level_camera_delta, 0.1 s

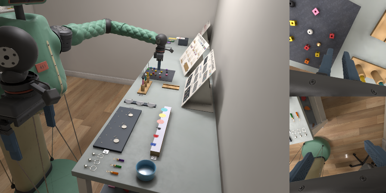R -244 334 387, 0 100 0, -23 0 -97, 110. L 132 572 1488, 0 100 0, -7 0 -100, 21. Base. Camera 1526, 2 48 87, 100 -4 0

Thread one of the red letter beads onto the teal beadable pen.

R500500500 L516540517500497499500 B500500500
